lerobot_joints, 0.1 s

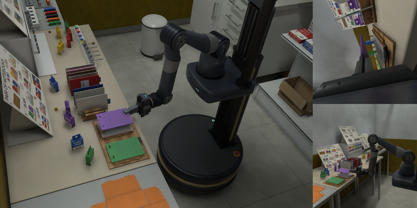R joints -19 68 104 5 -82 89, 601 172 65, 97 26 -1, -1 0 -100, 4. Torso joints 507. Base. Camera 961 1247 1182, -31 -66 -68, -93 37 7
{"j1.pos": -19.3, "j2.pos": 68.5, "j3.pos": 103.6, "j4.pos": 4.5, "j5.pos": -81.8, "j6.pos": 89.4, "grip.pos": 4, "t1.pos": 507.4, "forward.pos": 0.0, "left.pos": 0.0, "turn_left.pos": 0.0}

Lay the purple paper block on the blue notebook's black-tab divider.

{"j1.pos": -19.4, "j2.pos": 71.2, "j3.pos": 102.0, "j4.pos": 4.6, "j5.pos": -83.0, "j6.pos": 89.5, "grip.pos": 0, "t1.pos": 507.4, "forward.pos": -0.2, "left.pos": -0.2, "turn_left.pos": 0.0}
